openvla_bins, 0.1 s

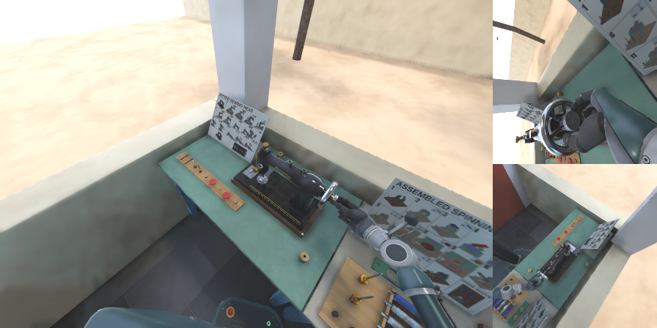R 330 137 637, -73 -50 46, 54 -2 84, 47, tips 15 16 124, 24 77 125, 7 78 125, -10 40 66, -22 39 59. Base. Head 13 49. Camera 798, 0 -66 -75

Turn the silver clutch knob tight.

128 128 128 128 128 128 108 128 132 128 128 125 128 128 124 128 128 128 128 128 128 128 128 128 128 128 128
